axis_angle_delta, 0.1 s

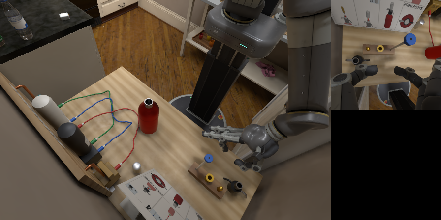R 480 293 182, 36 -22 -91, -10 -97 20, 39, tips 0 -32 158, 30 125 157, 0 30 160, -30 119 162. Camera 816 195 792, -46 -29 -84, -63 77 8

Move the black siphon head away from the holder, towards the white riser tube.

position: -0.2 5.1 -3.2; rotation: 0.62 0.34 0.71 2.1; gripper: 3.9; thumb: 0.0 0.0 0.0; index: 0.0 0.0 0.0; middle: 0.0 0.0 0.0; ring: 0.0 0.5 -0.5
